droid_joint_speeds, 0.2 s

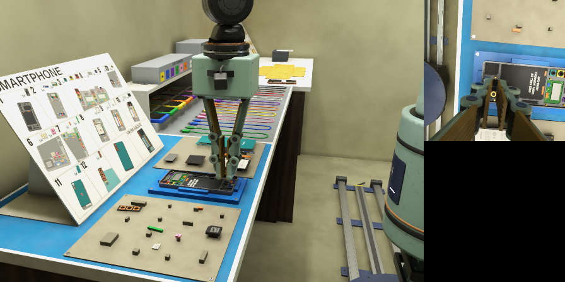R joints -28 33 130 2 17 -62, 533 273 853, 0 1 -100, 100 -4 0, 9. Torso joints 78. Camera 363 976 1181, 26 -90 -35, -96 -27 -1

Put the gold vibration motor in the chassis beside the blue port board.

[0.05, 0.06, 0.05, 0.04, -0.11, -0.25, 0.95, 0.000]
